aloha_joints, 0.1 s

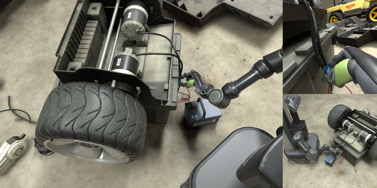R joints 97 53 43 120 -7 66 5, 529 -120 231, 67 47 -57, 62 -78 8, 8, tips 15 32 114, 21 62 112, 7 51 61, -12 48 55, -26 45 51. Torso joints 136. Camera 172 295 1119, 42 -23 -88, -63 -77 -10
[1.698, 0.930, 0.744, 2.103, -0.119, 1.160, 0.096, 0.10, 0.015, 0.032, 0.114, 0.021, 0.062, 0.112, 0.007, 0.051, 0.061, -0.012, 0.048, 0.055, -0.026, 0.045, 0.051, 0.136]

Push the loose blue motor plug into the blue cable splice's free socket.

[1.698, 0.931, 0.743, 2.103, -0.120, 1.161, 0.096, 0.00, 0.020, 0.058, 0.104, 0.022, 0.046, 0.107, 0.007, 0.051, 0.061, -0.012, 0.047, 0.055, -0.026, 0.045, 0.051, 0.136]
